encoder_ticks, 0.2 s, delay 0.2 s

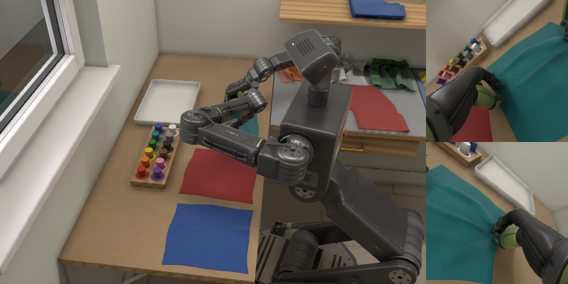R joints 87 86 -93 133 -120 55 -134, 396 -295 16, 1 3 -100, 98 19 2, 0, tips 16 47 121, 24 54 124, 5 55 124, -10 43 56, -22 42 51. L joints 94 -3 -98 113 60 -102 127, 348 -90 15, -1 -3 -100, -98 -18 1, 15, tips 15 -34 125, 25 -60 126, 6 -66 125, -10 -40 66, -21 -39 59. Torso joints 221. Base. Camera -163 1258 1141, 31 -72 -62, -92 -38 -1
3034,3028,985,3564,682,2675,521,0,16,47,121,24,54,124,5,55,124,-10,43,56,-22,42,51,3113,2010,935,3339,2733,885,3492,15,15,-34,125,25,-60,126,6,-66,125,-10,-40,66,-21,-39,59,221,0,0,2048

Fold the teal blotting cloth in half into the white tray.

3032,3027,984,3564,680,2674,522,0,19,65,112,21,42,120,6,44,119,-10,43,56,-21,42,51,3117,2007,943,3334,2739,882,3487,49,15,-15,124,23,-78,126,6,-78,126,-10,-40,66,-21,-39,59,221,0,0,2048
